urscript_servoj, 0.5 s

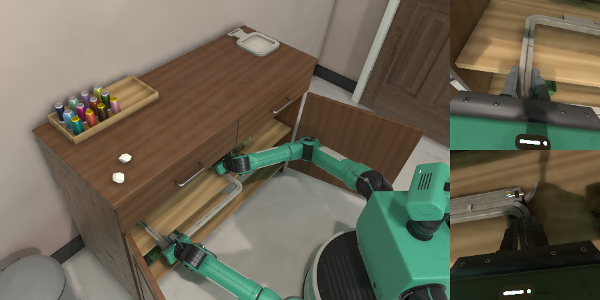R joints 45 62 -42 97 -159 81 71, 680 -576 393, 56 -57 -60, -71 -70 1, 23. L joints 75 -9 -67 30 -104 28 -19, 891 -167 393, 63 -62 -47, -71 -70 -1, 23. Torso joints 47. Camera 765 570 1652, -9 -70 -71, -100 6 6
servoj([0.7794, 1.0760, -0.7277, 1.6973, -2.7791, 1.4055, 1.2380]) # right
rq_move(203) # right
servoj([1.3032, -0.1581, -1.1659, 0.5280, -1.8068, 0.4908, -0.3354]) # left
rq_move(203) # left
set_torso([0.047])

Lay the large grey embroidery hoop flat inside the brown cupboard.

servoj([0.7754, 1.0733, -0.7288, 1.6947, -2.7819, 1.4023, 1.2408]) # right
rq_move(255) # right
servoj([1.3025, -0.1769, -1.1618, 0.4987, -1.7996, 0.4807, -0.3529]) # left
rq_move(255) # left
